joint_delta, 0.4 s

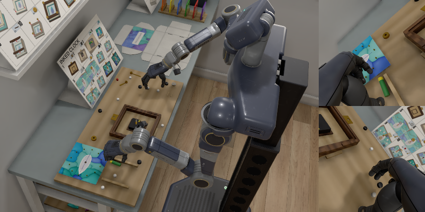R joints 74 84 -117 113 51 -35 33, 432 -234 93, 0 0 -100, 91 42 0, 67, tips 15 6 125, 24 88 126, 6 88 126, -10 41 66, -21 39 59. L joints 3 5 4 113 7 -81 -10, 453 221 77, 0 0 -100, -100 6 0, 36, tips 15 -11 124, 15 -82 125, 6 -43 74, -10 -40 66, -21 -39 60. Torso joints 609. Base. Camera 95 982 1330, 16 -65 -74, -95 -30 6

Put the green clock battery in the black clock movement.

R500500500500500500500500t500500500i500500500m500500500r500500500l500500500 L498467498459505574490501t499500500i500500500m500500500r500500500l501500500 B500500500
